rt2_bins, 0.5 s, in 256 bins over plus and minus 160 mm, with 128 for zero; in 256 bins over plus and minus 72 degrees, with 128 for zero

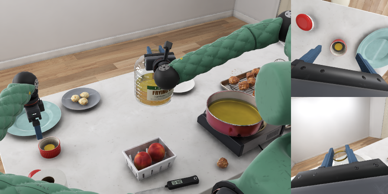R 815 -95 1332, 94 -33 0, -33 -94 0, 37. L 905 394 1067, 1 0 -100, 100 -4 1, 110. Camera -176 519 1923, 71 -41 -58, -50 -87 1

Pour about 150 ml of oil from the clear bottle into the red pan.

0 94 62 131 158 117 118 255 128 128 128 128 128 128 0
